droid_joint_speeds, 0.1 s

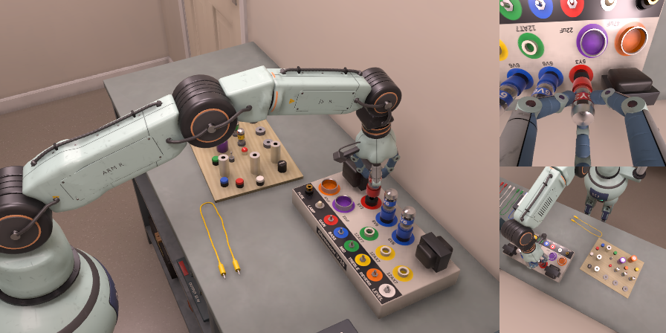R joints 9 60 38 5 68 -65, 718 -105 138, 16 4 -99, 57 81 12, 23, tips 0 -20 146, 17 10 146, -16 9 146. Torso joints 308. Base. Camera 84 -777 951, 32 68 -66, 89 -46 -4

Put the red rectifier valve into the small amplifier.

[0.00, -0.06, 0.23, 0.01, -0.17, -0.01, 0.94, 0.000, 0.000, 0.000, 0.000, 0.000, 0.000, 0.000, 0.000, 0.000, 0.000, 0.000, 0.000, 0.00]
